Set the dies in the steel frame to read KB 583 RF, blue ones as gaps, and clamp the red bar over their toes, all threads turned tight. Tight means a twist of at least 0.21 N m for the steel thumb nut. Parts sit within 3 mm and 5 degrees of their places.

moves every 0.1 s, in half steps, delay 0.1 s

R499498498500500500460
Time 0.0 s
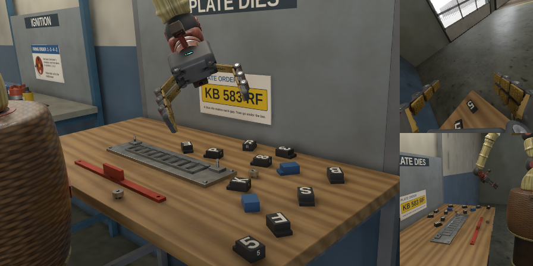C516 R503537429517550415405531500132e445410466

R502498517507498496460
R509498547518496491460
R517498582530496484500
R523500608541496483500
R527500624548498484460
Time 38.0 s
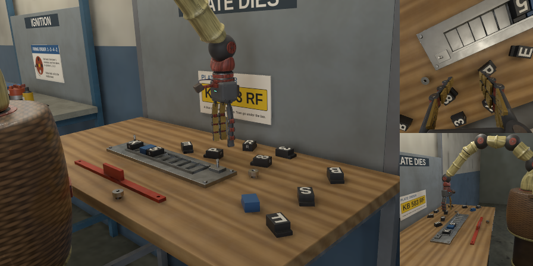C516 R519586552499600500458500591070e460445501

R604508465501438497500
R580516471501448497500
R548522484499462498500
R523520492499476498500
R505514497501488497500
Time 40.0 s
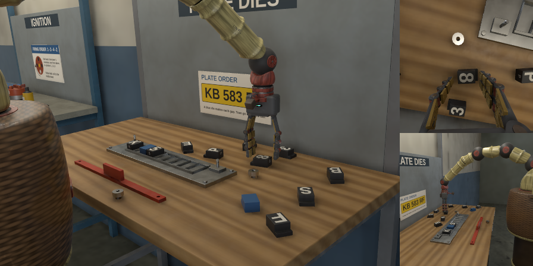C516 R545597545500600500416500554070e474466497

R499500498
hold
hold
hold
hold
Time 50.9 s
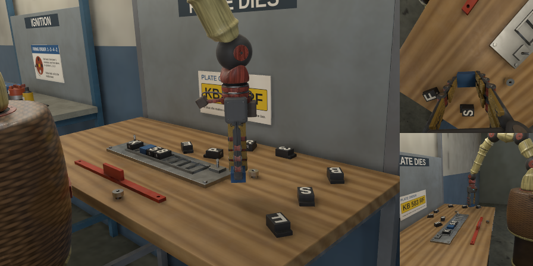C516 R518584485501600500512500599047e465427464

R437496599501530502500
R436498597500530500500
R436496597500530500500
R435496596503532501500
R435496596503532501500
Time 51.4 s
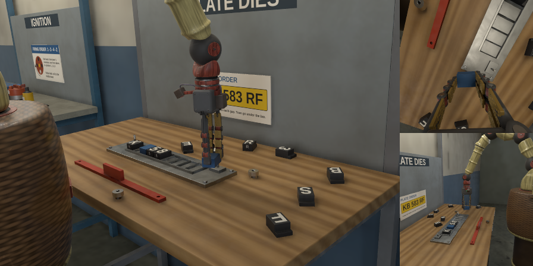C516 R504583508500600499536501593047e455425480

R435496596503532501500
R436498597500530500500
R437498599501530502500
R440498596503530501500
R447502583503526501500
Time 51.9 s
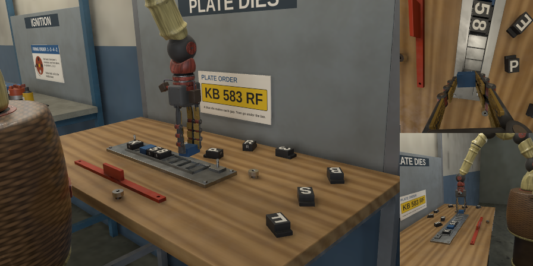C516 R488584534500600499560501580047e446427495

R455510565502522499500
R472516540502516499500
R484518517503510501500
R495512503503506501500
hold
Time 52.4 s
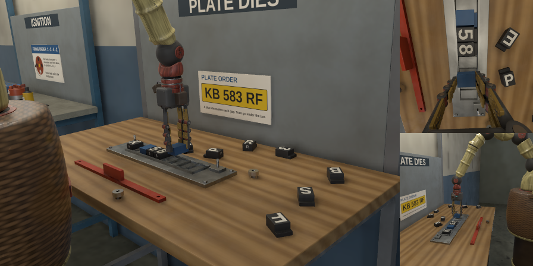C516 R478587549500600499573500568047e440431504

Re511506512
hold
hold
hold
hold
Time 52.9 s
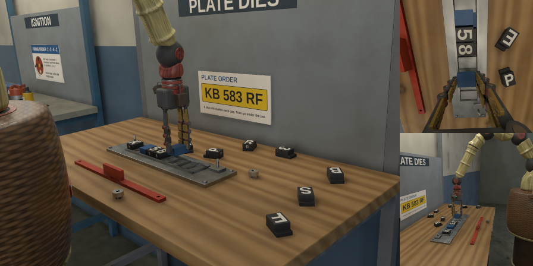C516 R478588549500600500574500568047e441431504

hold
R500496496
R499496494
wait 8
R501500497
R502508499
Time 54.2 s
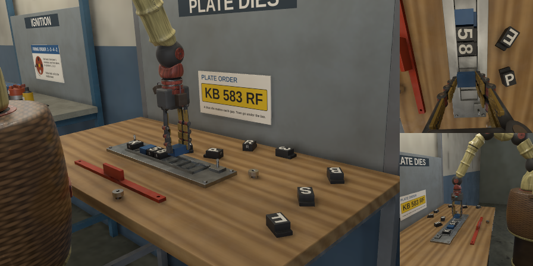C516 R478588549500600500574500568047e441431504

R500518500
R499526498
R499526498
R498524496
R499514498
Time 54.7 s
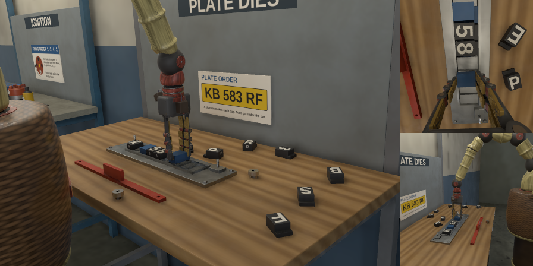C516 R479594549500600500574500568047e443435506

R498510496
hold
hold
hold
hold
R499500498498500501512
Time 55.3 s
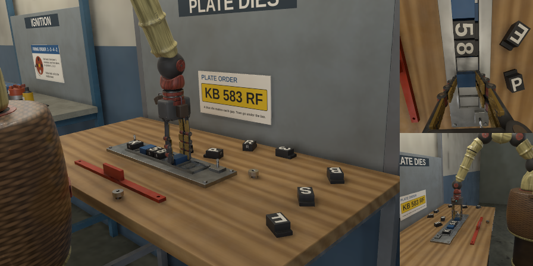C516 R479596549500600500574500568047e443437507

hold
hold
hold
hold
hold
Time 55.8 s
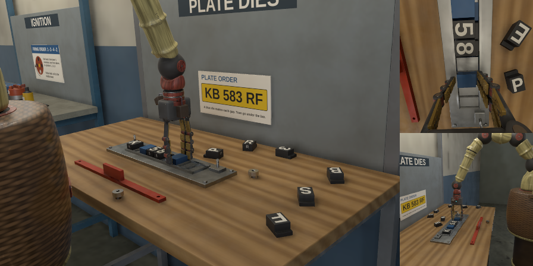C516 R479597549500600500574500568059e444438507

R500480496502498499500
R502450492502494499500
R517434468500488500511
R538444427500478500500
R557468395500470500500
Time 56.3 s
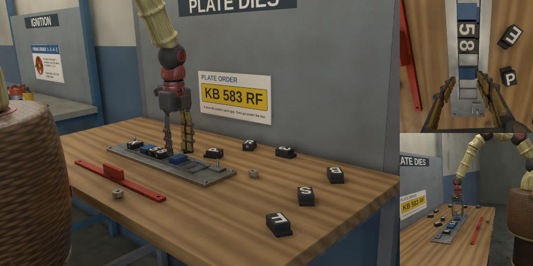C516 R481588545500600500569500572059e442431503

R565486384501468502500
R567496383498468501500
R565498384498468501500
R562498383497468499500
R564498382499468498500
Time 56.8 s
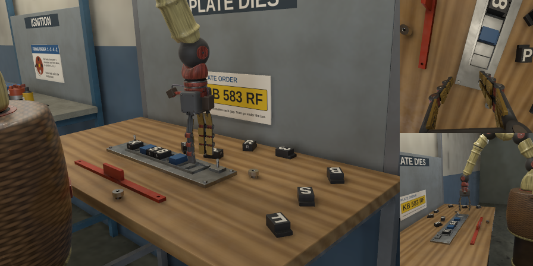C516 R498586516499600501547500589070e452426486

R565496384499466498500
R567496383499466498500
R567496383499468498500
R567498383497468499500
R568498385497468499500
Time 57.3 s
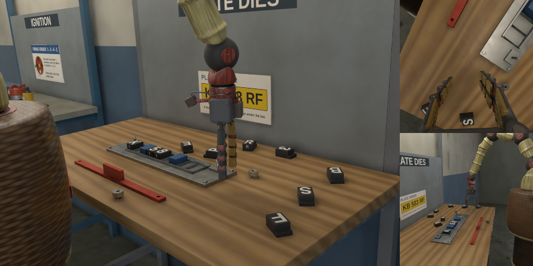C516 R514585487500600501519499598070e462426468

R565498384498468501500
R565498384499468498500
R565498384499466498500
R561502393499470498500
R551510409499474498500
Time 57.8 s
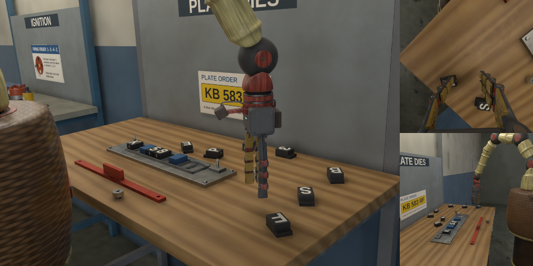C516 R531586457500600501490499600070e471430450

R534520436497480499500
R518524466497486499500
R508520489499492498500
R500510500
R498502501
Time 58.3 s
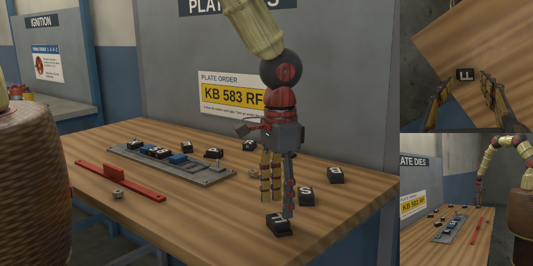C516 R538591445499600501477499597070e476436442

hold
hold
hold
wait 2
R497496504
R496496505
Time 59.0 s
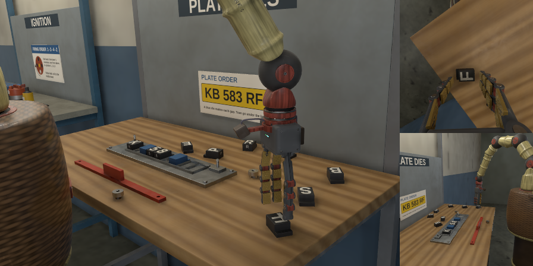C516 R538592445500600500477500597070e477437442

R496496505
hold
hold
R498498501
R496510500
R495522498
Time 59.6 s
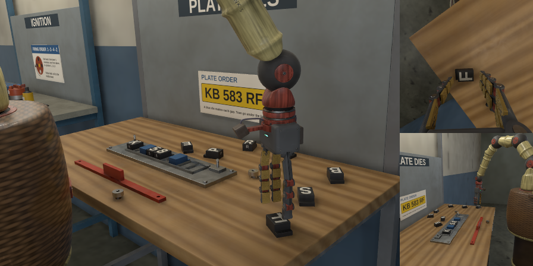C516 R538592446500600500477500597070e477437442

R495532498
R497530499499500498488
R496520500
R496510500500500500469
R498500501
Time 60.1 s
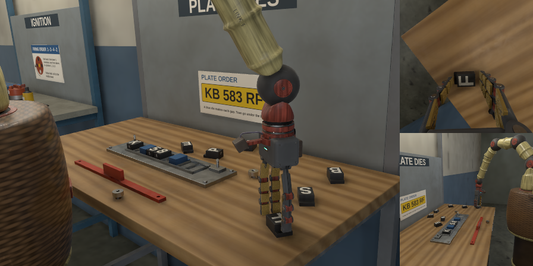C516 R537599446500600500477500597070e479442442

R498500501
hold
hold
hold
R496468502500496500500
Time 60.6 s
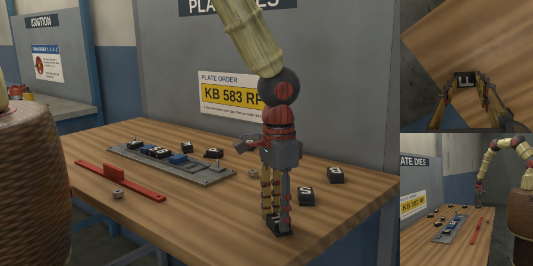C516 R538599446500600500477500597047e479443442

R493436508500488500500
R481416537499466498500
R460424569500444500500
R445450597500430500500
R441474611501426502500
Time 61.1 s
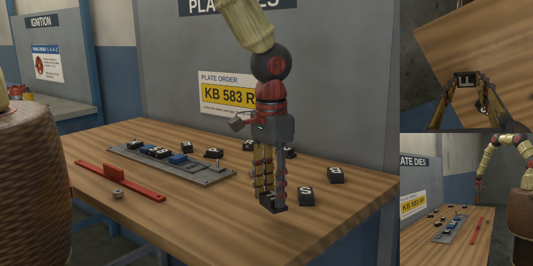C516 R534586452501600500456500590047e473431446

R437492615499426503500
R441496615501426502500
R439498614501426502500
R438496613503428501500
R438496613503428501500
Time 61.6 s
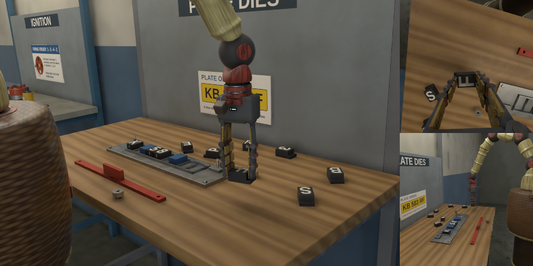C516 R520584481500600499411500545047e465426464

R439496612503426501500
R439498612503426501500
R439498612503426501500
R439498612501428502500
R441498611501430502500
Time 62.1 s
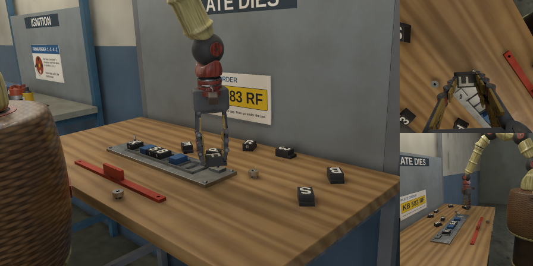C516 R504584511500600499402500482047e456426481

R449504595503438501500
R459510576503448501500
R473514546503462501500
R487518523503476501500
R496514505503488501500
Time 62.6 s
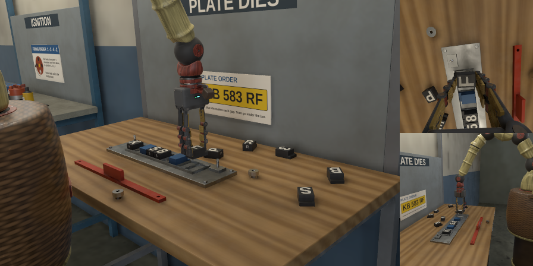C516 R493585533500600499421500439047e449429495

hold
R499496498
R497496499500500500500
hold
hold
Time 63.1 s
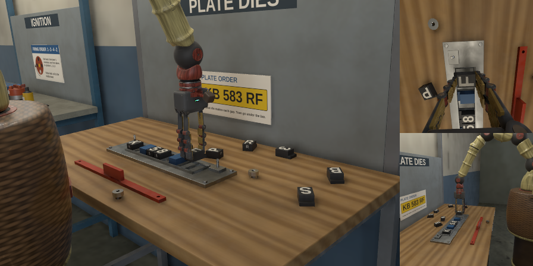C516 R492588535500600500426500432047e449431496

hold
R500496496
R499496494
R500496491
hold
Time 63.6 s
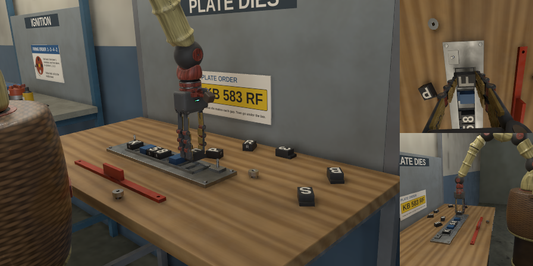C516 R492588534500600500426500432047e449431496

hold
hold
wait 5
R501502497
R502508499
R500518500
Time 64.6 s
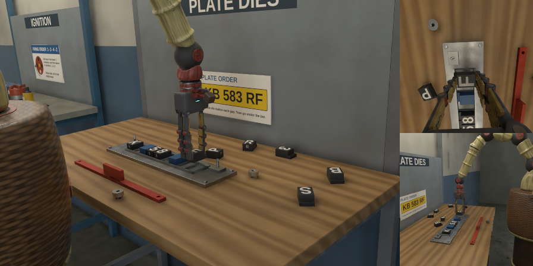C516 R492589534500600500426500432047e450431495

R499524498
R498526496
R498522496
R498516496
R499510498
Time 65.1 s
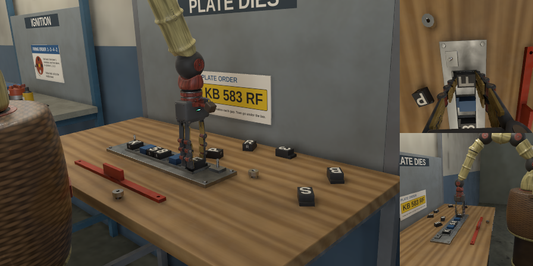C516 R492595534500600500427500432047e452436497

hold
hold
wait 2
R498500496500500500512
hold
hold
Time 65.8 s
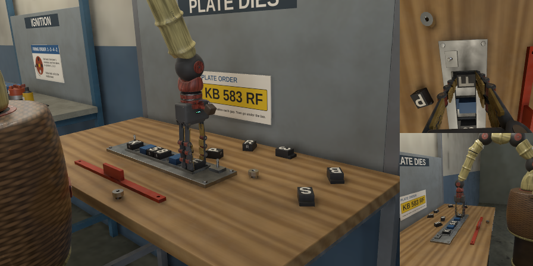C516 R492596534500600500426500432047e452437498

hold
hold
hold
hold
R499496498
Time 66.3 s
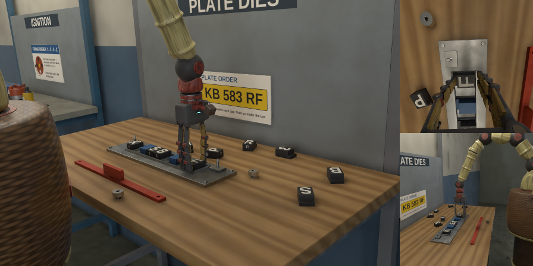C516 R492597534500600500427500432058e452437498

R499482498502504499500
R501456497503512496500
R504430495510530493511
R510416493518556486500
R519414485525576482500
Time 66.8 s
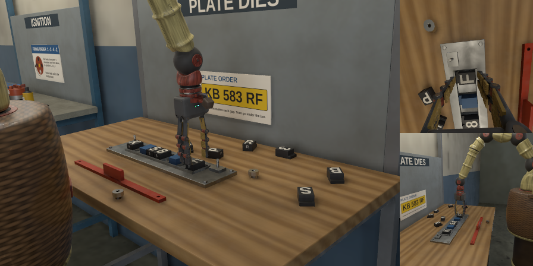C516 R493590534503600503420504440059e449431495

R534418479528584485500
R548432472532584488500
R562446467534582487500
R564460463535576488500
R560472464534566491500
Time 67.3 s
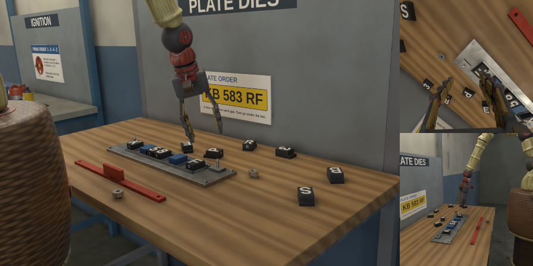C516 R501573530521596518402522502069e443416482

R557482463530560493500
R550488466528550494500
R544492468527544495500
R539494470525538496500
R540496472525536496500
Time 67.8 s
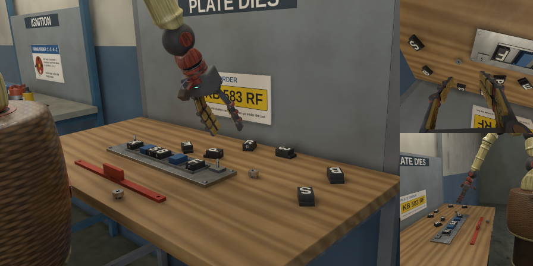C516 R517567521542587527423519561070e441418473

R533496478520530496500
R524498481516524496500
R518496486514520497500
R518496486512518498500
R519494485512518496500
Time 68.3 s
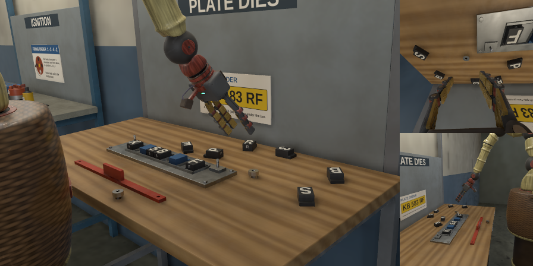C516 R524568516550581529440509579070e443421470

R519496485512518496500
R518498486512516498500
R523496483517520498500
R541496471532536496500
R561496461546552493500
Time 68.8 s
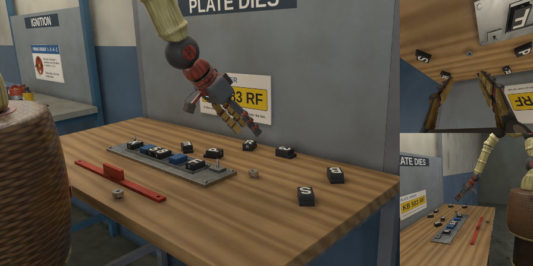C516 R529567514557577530453501588070e445423469

R564496459551552493500
R555494464545544494500
R539494475532530496500
R523494483520520496500
R509496491512510496500
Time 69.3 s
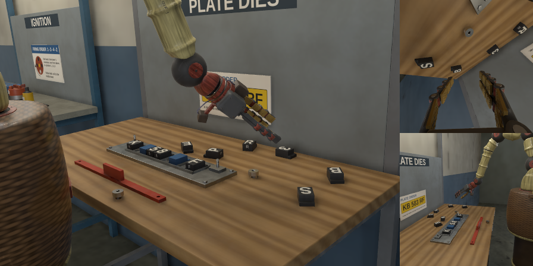C516 R544567505572562531490465593070e451430465

hold
R501496497
R501496497500500500500
hold
hold
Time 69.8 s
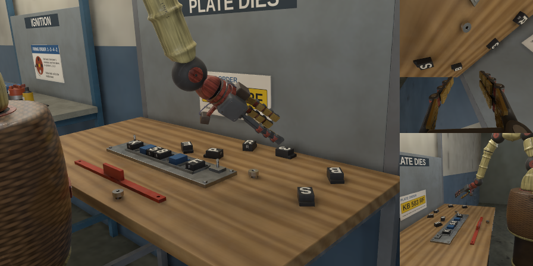C516 R545567504574559531494461592070e452431465

hold
hold
hold
R497496499
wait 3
B502498500
B509492500
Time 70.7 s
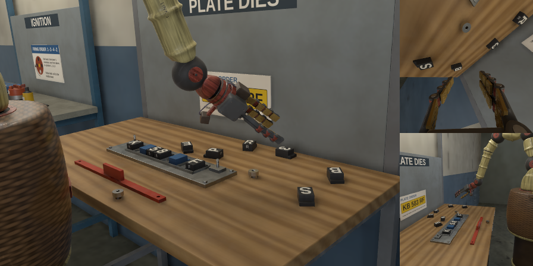C516 R545567504574559531494461592070e452431465

B518484500
B525477500
B528475500
B526476500
B520482500
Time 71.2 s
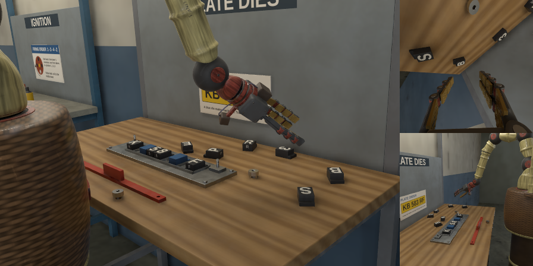C516 R559567499574560531494461592070e464432461

B510490500
hold
hold
hold
hold
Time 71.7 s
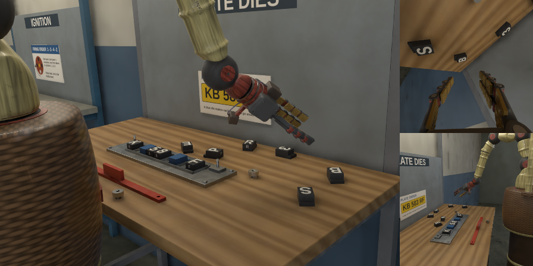C516 R563566497574559531493460592070e469431458

hold
hold
hold
hold
hold
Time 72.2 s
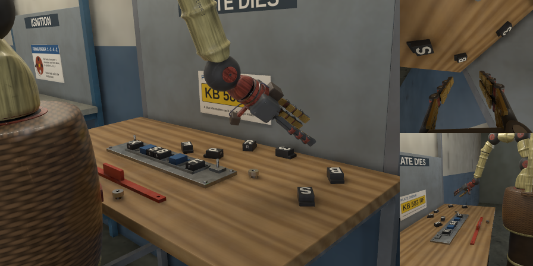C516 R564567497574560531494461592070e470431458

hold
R522498507495500512500
R545500517489500526500
R571496530483500541500
R575504535482500551500
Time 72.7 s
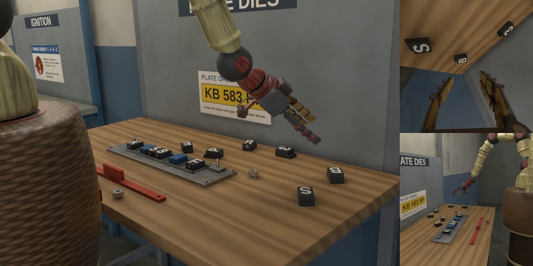C516 R569567500567569528498465594070e471430459

R575512535480500552500
R564528527481500549500
R545544521481500544500
R530556514482500543500
R517568507483500541500
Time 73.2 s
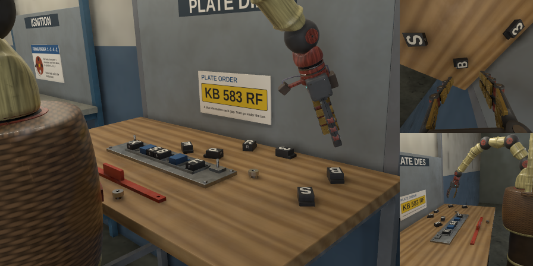C516 R586573508535593515509481598070e487440466

R511566503484500538500
R502560499487500534500
R496544497491500525500
R495528496494500514500
R495510496497500506500
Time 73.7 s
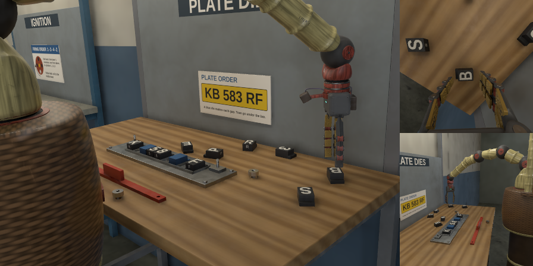C516 R589590509502600501512499599070e501468472

hold
hold
R499496498
Re499550498
hold
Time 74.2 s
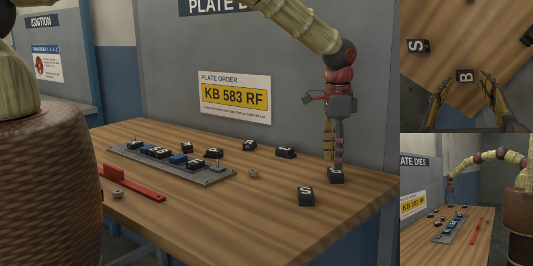C516 R588591509500600500512500599070e502472472

hold
hold
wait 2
R495496496
hold
Re500542500
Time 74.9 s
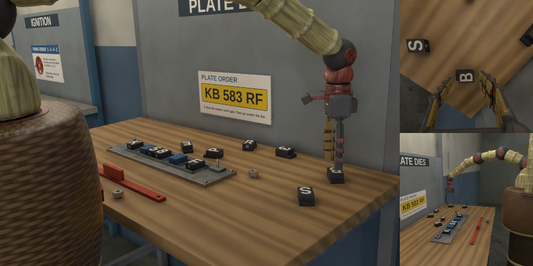C516 R588591509500600500512500599070e502472472

Re500544500
hold
R498500496
R500510496
R500522496
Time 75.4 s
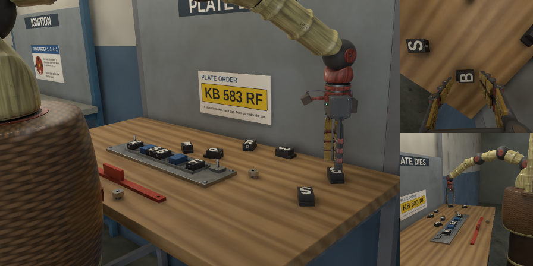C516 R588592509500600500512500599070e501473472

R500530496
R498528496500502500488
R498518496
R496508497
hold
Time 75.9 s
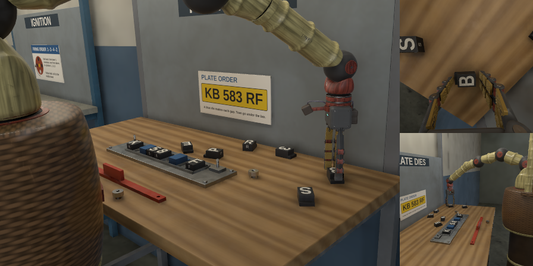C516 R589599509500600500513500599070e502479472

hold
hold
R498496496500500500481
hold
R498498496
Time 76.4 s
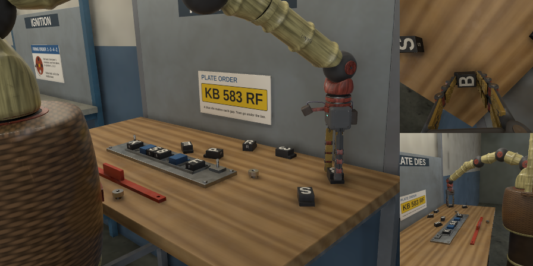C516 R589599509500600500513500599051e502480472

hold
Re499532498
hold
hold
hold
